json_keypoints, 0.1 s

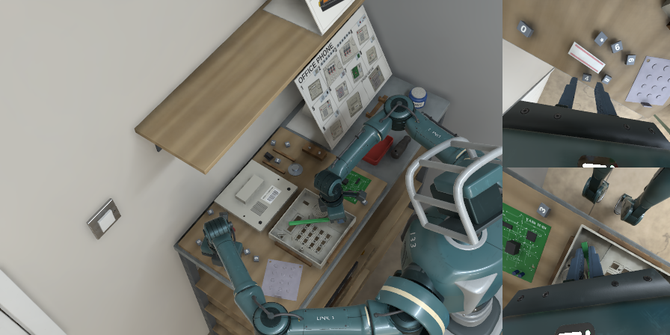R 376 -43 48, -16 -14 -98, -65 76 0, 10. L 565 286 69, 0 -1 -100, -95 -32 1, 33. Base. Camera -26 770 1639, 38 -42 -82, -81 -59 -8
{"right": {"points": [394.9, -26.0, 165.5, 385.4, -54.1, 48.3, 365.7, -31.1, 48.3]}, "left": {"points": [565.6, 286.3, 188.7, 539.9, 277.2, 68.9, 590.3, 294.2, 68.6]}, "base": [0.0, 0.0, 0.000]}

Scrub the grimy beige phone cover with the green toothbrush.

{"right": {"points": [381.7, -24.6, 164.5, 368.6, -48.9, 47.3, 355.4, -33.5, 47.3]}, "left": {"points": [565.7, 286.3, 188.6, 540.0, 277.2, 68.8, 590.3, 294.2, 68.5]}, "base": [-0.1, -0.1, 0.000]}
